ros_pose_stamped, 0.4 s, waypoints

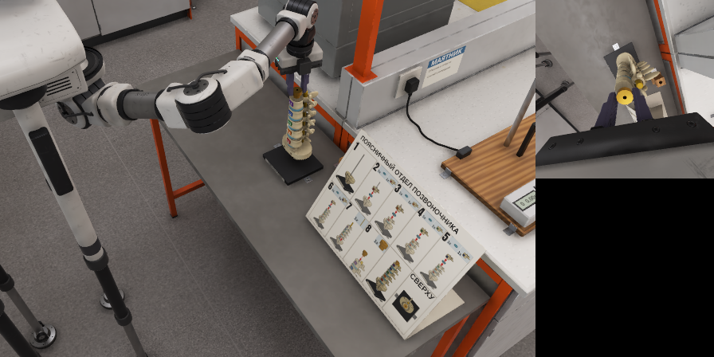R 744 -156 286, 0 0 -100, 97 -22 0, 27. Base. Camera 80 -1032 1171, 36 55 -75, 84 -54 1
pose: {position: {x: 0.7439, y: -0.1562, z: 0.2862}, orientation: {x: 0.783, y: 0.623, z: -0.001, w: 0.002}}
gripper: {position: 0.0273}
base: {forward: 0.0000, left: 0.0000, turn_left: 0.000}

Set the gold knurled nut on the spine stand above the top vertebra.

pose: {position: {x: 0.7432, y: -0.1571, z: 0.2861}, orientation: {x: 0.972, y: 0.236, z: -0.001, w: 0.002}}
gripper: {position: 0.0244}
base: {forward: -0.0001, left: 0.0002, turn_left: 0.000}
